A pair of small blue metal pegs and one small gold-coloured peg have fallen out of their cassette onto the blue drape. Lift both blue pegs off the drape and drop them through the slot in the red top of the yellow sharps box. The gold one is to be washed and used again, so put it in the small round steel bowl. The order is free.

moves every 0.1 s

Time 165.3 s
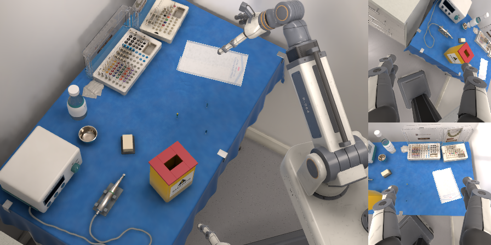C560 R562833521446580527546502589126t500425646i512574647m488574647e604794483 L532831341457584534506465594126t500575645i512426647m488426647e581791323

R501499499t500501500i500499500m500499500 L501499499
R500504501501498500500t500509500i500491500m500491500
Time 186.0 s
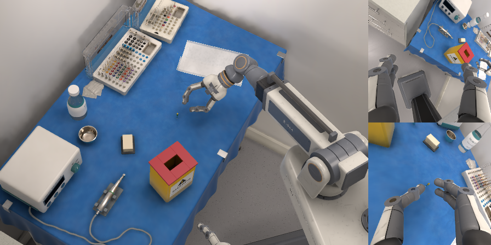C560 R533897493430568478440460569018t500482645i512517646m488518647e589849485 L532831341457584534506465594126t500575645i512426647m488426647e581791323

R500513504500505500500
R500505501
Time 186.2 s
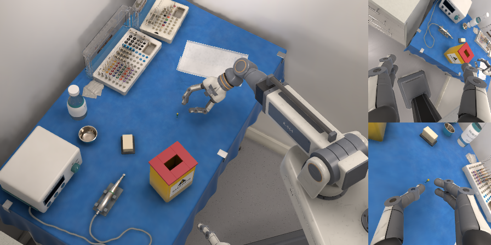C560 R533901494429568481443460572018t500482645i512517646m488518647e589852485 L532831341457584534506465594126t500575645i512426647m488426647e581791323

hold
R500499499
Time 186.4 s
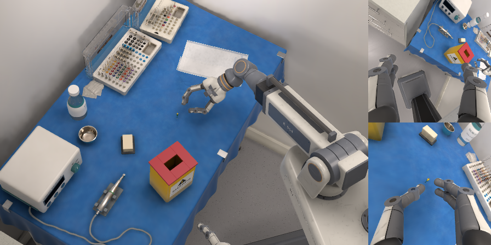C560 R533901494429568481443460572018t500482645i512517646m488518647e589852485 L532831341457584534506465594126t500575645i512426647m488426647e581791323

hold
hold
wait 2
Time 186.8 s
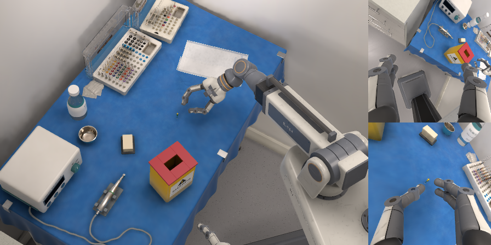C560 R533901494429568481443460572018t500482645i512517646m488518647e589852485 L532831341457584534506465594126t500575645i512426647m488426647e581791323

R492507496
R484516493
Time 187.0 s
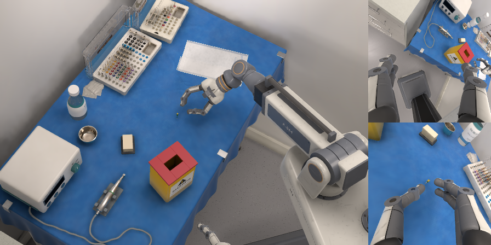C560 R531903493429568481443460572018t500482645i512517646m488518647e588853485 L532831341457584534506465594126t500575645i512426647m488426647e581791323

R481518492
R484515493
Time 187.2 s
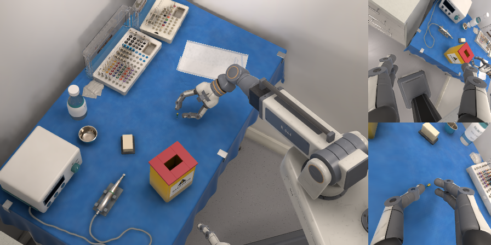C560 R527907492429568481443460572018t500482645i512517646m488518647e585856484 L532831341457584534506465594126t500575645i512426647m488426647e581791323

R489511495
R493507497
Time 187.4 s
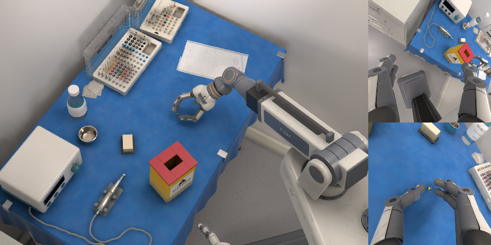C560 R525910491429568481443460572018t500482645i512517646m488518647e582859483 L532831341457584534506465594126t500575645i512426647m488426647e581791323

R496503498
R498501498
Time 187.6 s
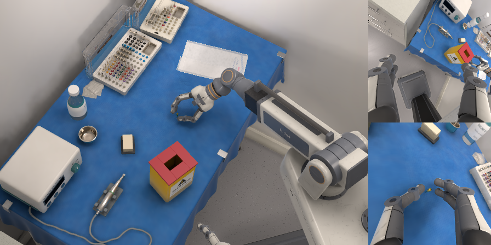C560 R524910491429568481443460572018t500482645i512517646m488518647e581859483 L532831341457584534506465594126t500575645i512426647m488426647e581791323

hold
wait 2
Rt500504500i500495500m500494500
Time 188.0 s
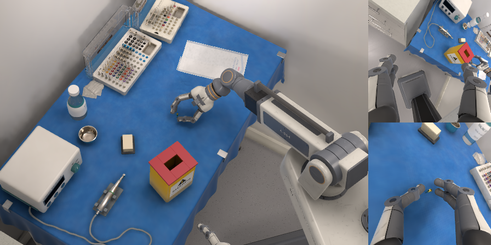C560 R524911491429568481443460572018t500482645i512517646m488518647e581860483 L532831341457584534506465594126t500575645i512426647m488426647e581791323

hold
Rt500504500i500495500m500494500
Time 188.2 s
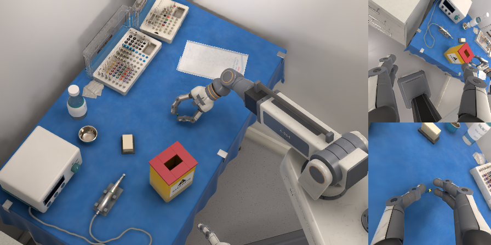C560 R524911491429568481443460572012t500485645i512514647m488514647e581860483 L532831341457584534506465594126t500575645i512426647m488426647e581791323

Rt500504500i500495500m500494499
Rt500504500i500495500m500494500
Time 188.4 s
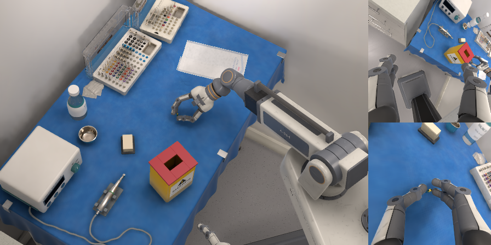C560 R524911491429568481443460572007t500487645i512511647m488511647e581860483 L532831341457584534506465594126t500575645i512426647m488426647e581791323

Rt500504500i500495500m500495500
Rt500504500i500495500m500495500
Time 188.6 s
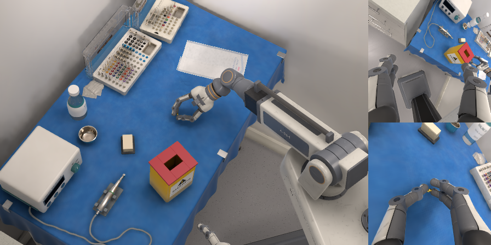C560 R524911491429568481443460572002t500489645i512508647m488508647e581860483 L532831341457584534506465594126t500575645i512426647m488426647e581791323

Rt500504500i500496500
Rt500502499i500499499m500497499
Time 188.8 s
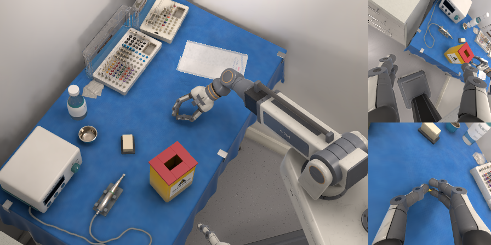C560 R524910491429568481443460572000t500491646i512506647m488507647e581860483 L532831341457584534506465594126t500575645i512426647m488426647e581791323

Rt500504497i500498498m500495497
Rt500507496i500496497m500493496
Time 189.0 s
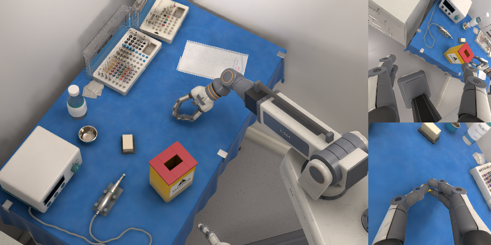C560 R524910491429568481443460572000t500491645i512505646m488507647e581860483 L532831341457584534506465594126t500575645i512426647m488426647e581791323

hold
hold
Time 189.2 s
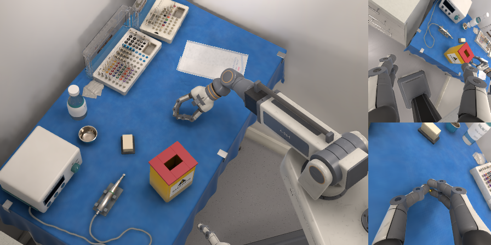C560 R524911491429568481443460572000t500492644i512503644m488506646e581860483 L532831341457584534506465594126t500575645i512426647m488426647e581791323

hold
R496490498500501500500
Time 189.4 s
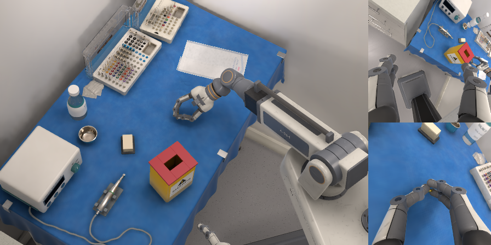C560 R524911491429568481443460572000t500492644i512503644m488506646e581860483 L532831341457584534506465594126t500575645i512426647m488426647e581791323

R489481496500503500500
R477475493499504501500
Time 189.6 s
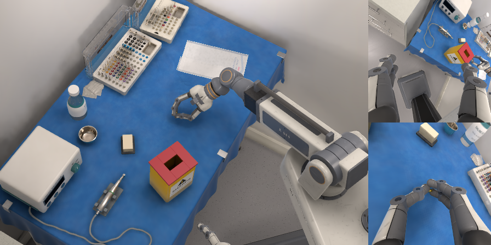C560 R522907490429568483444460573000t500492644i512503644m488506646e580857482 L532831341457584534506465594126t500575645i512426647m488426647e581791323

R466475490499505501500
R457477488499506501500
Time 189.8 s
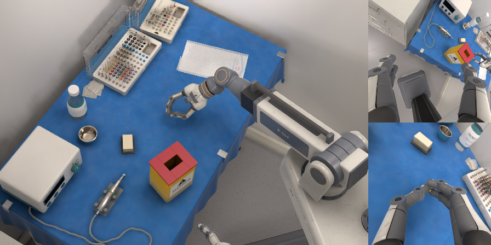C560 R515902488428567484447461575000t500492644i512503644m488506646e575853479 L532831341457584534506465594126t500575645i512426647m488426647e581791323

R453480486498506502500
R450483485498507502500
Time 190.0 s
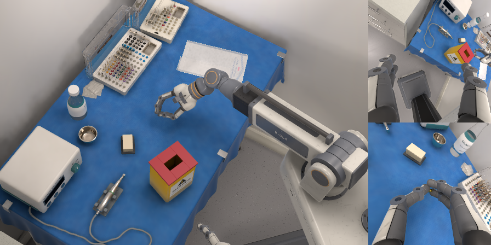C560 R505898486427567487451461578000t500492644i512503644m488506646e567850476 L532831341457584534506465594126t500575645i512426647m488426647e581791323

R449486485498507502500
R449489485498507502500
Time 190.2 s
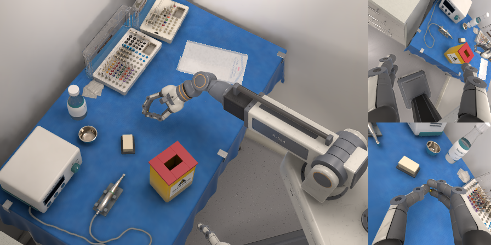C560 R494895483426566490455462581000t500492644i512503644m488506646e559849473 L532831341457584534506465594126t500575645i512426647m488426647e581791323

R449491485499506502500
R449493485499506501500
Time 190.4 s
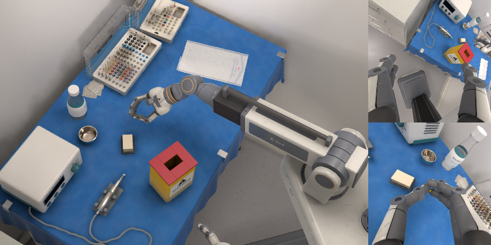C560 R483894480424565492459462583000t500492644i512503644m488506646e550848470 L532831341457584534506465594126t500575645i512426647m488426647e581791323

R448496485498507501500
R448500485498507502500
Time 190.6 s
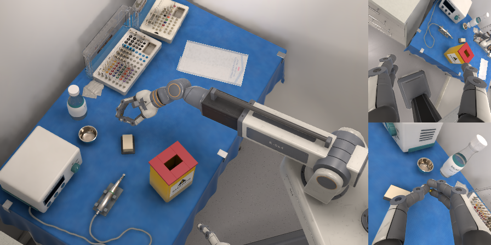C560 R472893477424565495463463585000t500492644i512503644m488506646e540848467 L532831341457584534506465594126t500575645i512426647m488426647e581791323

R450504484499506502500
R455509485499506502500
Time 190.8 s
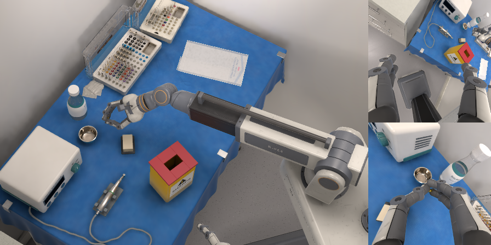C560 R461894474423564498468464587000t500492644i512503644m488506646e530849464 L532831341457584534506465594126t500575645i512426647m488426647e581791323

R460512486498506502500
R470512489499504501500
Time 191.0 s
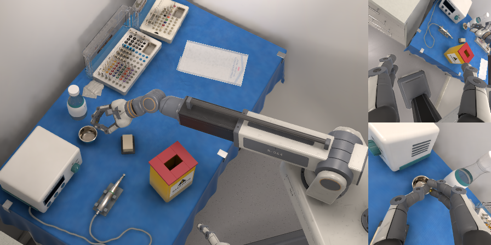C560 R452897471422563501472464589000t500492644i512503644m488506646e522852460 L532831341457584534506465594126t500575645i512426647m488426647e581791323

R480510493499503501500
R491505496
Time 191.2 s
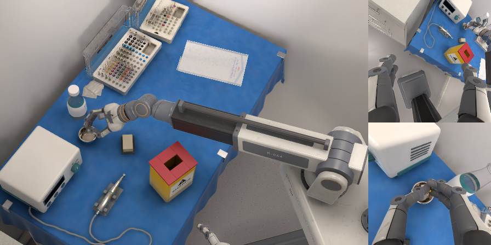C560 R447900470422563502474465590000t500492644i512503644m488506646e518855459 L532831341457584534506465594126t500575645i512426647m488426647e581791323

R497501498500501500500
R500499499
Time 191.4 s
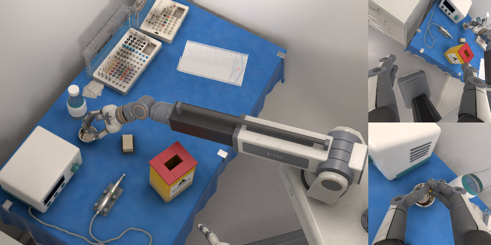C560 R446900469422563503475465590000t500492644i512503644m488506646e517855458 L532831341457584534506465594126t500575645i512426647m488426647e581791323

hold
hold
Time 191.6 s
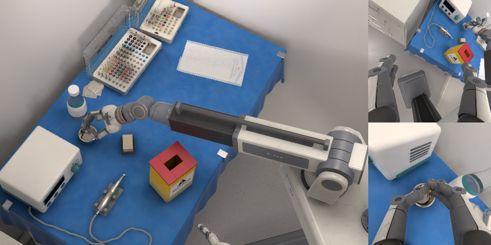C560 R446900469422563503475465590000t500492644i512503644m488506646e517855458 L532831341457584534506465594126t500575645i512426647m488426647e581791323

R501507501
R500515501
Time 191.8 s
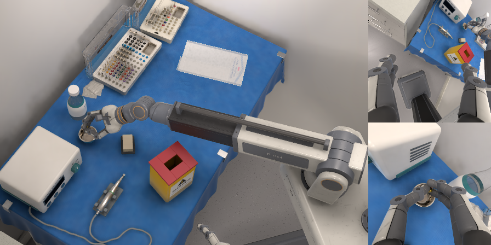C560 R446902469422563503475465590000t500492644i512503644m488506646e517856458 L532831341457584534506465594126t500575645i512426647m488426647e581791323

R500516501
R501512500
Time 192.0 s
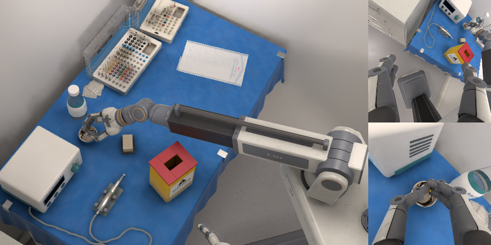C560 R446906469422563503475465590000t500492644i512503644m488506646e516860458 L532831341457584534506465594126t500575645i512426647m488426647e581791323

R501508500
R501505500
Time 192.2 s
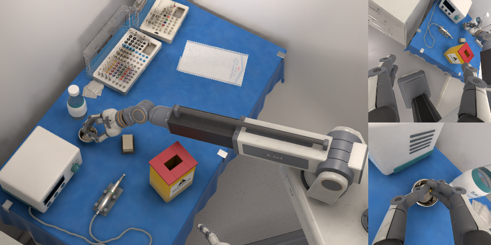C560 R446908469422563503475465590000t500492644i512503644m488506646e516861458 L532831341457584534506465594126t500575645i512426647m488426647e581791323

hold
Rt500505498m500492497
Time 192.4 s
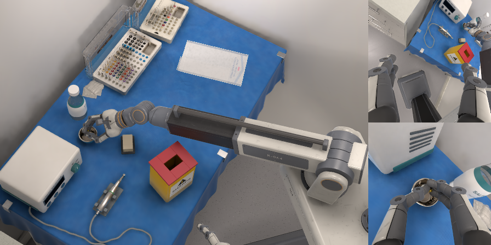C560 R446909469422563503475465590000t500492644i512503644m488506646e516862459 L532831341457584534506465594126t500575645i512426647m488426647e581791323

hold
hold
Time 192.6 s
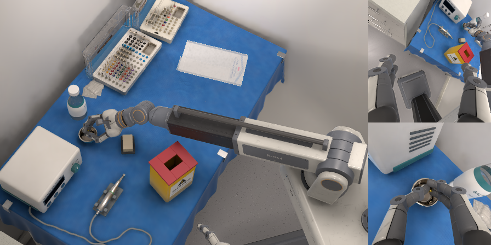C560 R446908470422563503475465590000t500492644i512503644m488506646e516862459 L532831341457584534506465594126t500575645i512426647m488426647e581791323

hold
hold
R501498499
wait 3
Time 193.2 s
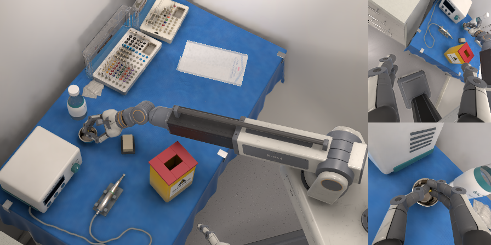C560 R446908469422563503475465590000t500492644i512503644m488506646e516862458 L532831341457584534506465594126t500575645i512426647m488426647e581791323

Rt500503499i500499500m500496499
Rt500499500i500499500m500499500
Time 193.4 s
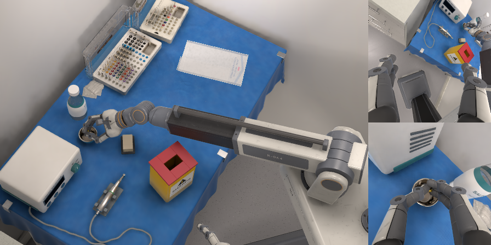C560 R446908469422563503475465590000t500492645i512503644m488507647e516862458 L532831341457584534506465594126t500575645i512426647m488426647e581791323

Rt500498500i500502500m500501500
Rt500497500i500503500m500503500
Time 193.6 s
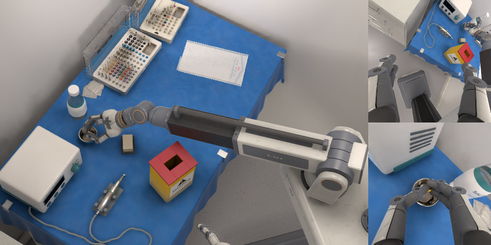C560 R446908469422563503475465590000t500490645i512503644m488507647e516862458 L532831341457584534506465594126t500575645i512426647m488426647e581791323

Rt500497499i500505500m500504499
hold
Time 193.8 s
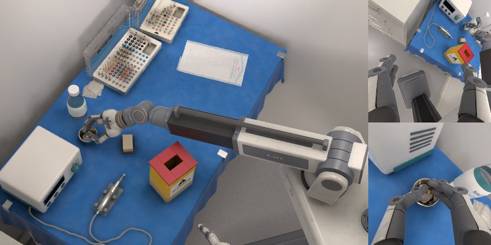C560 R446908469422563503475465590002t500488644i512506644m488509646e516862458 L532831341457584534506465594126t500575645i512426647m488426647e581791323

Rt500499500i500504501m500504500
Rt500499501i500504501
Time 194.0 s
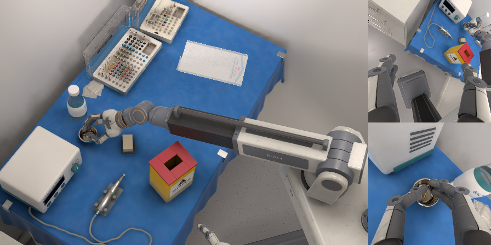C560 R446908469422563503475465590005t500488644i512508645m488511646e516862458 L532831341457584534506465594126t500575645i512426647m488426647e581791323

Rt500499501i500504501
Rt500499501i500504501
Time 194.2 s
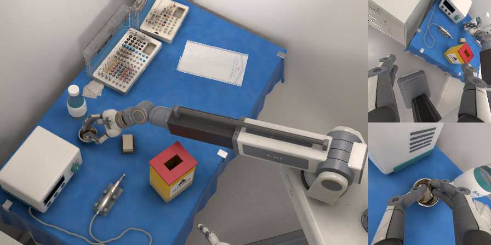C560 R446908469422563503475465590008t500487645i512511645m488513646e516862458 L532831341457584534506465594126t500575645i512426647m488426647e581791323

Ri500503501
Ri500502501
hold
R502491499t500491500i500509501m500509500
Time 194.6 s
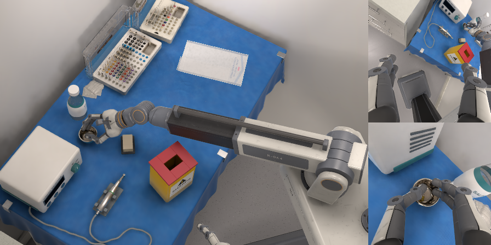C560 R446908469422563503475465590009t500486645i512512646m488513647e516862458 L532831341457584534506465594126t500575645i512426647m488426647e581791323

R505478498t500483500i500517500m500517500
R512465495
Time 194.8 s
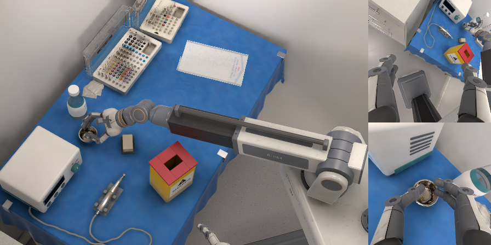C560 R447905469422563503475465590024t500479646i512519647m488520647e517859458 L532831341457584534506465594126t500575645i512426647m488426647e581791323

R521457493i500510500
R524458492
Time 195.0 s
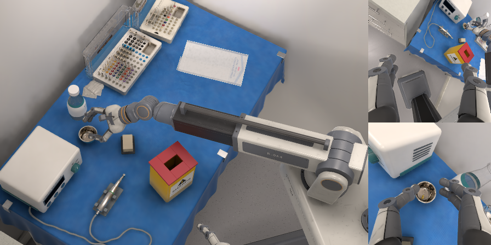C560 R451896468422563503475465590040t500470645i512528646m488528647e521852456 L532831341457584534506465594126t500575645i512426647m488426647e581791323

R523464492
R516475494
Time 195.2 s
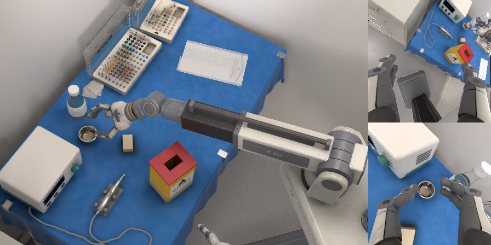C560 R455889466422563503475465590043t500470645i512529647m488529647e526845455 L532831341457584534506465594126t500575645i512426647m488426647e581791323

R508487497
hold
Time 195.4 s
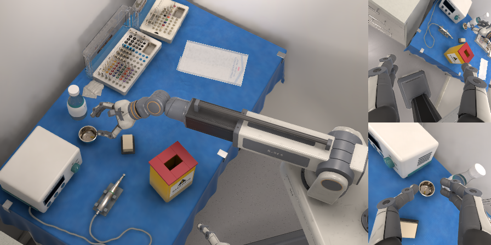C560 R457886465422563503475465590043t500469645i512529647m488529647e528843454 L532831341457584534506465594126t500575645i512426647m488426647e581791323

hold
hold
